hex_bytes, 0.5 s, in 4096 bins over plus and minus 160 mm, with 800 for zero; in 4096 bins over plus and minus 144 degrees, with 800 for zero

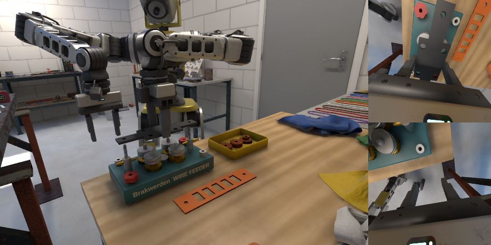R -238 215 557, 0 100 0, -84 0 -55, 57. L -74 187 507, 0 100 0, 55 0 -84, 65. Base. Camera 327, -1 32 95, 100 5 0

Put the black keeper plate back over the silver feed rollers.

8008008008008008007B17F57F48C18008008007F4800800800
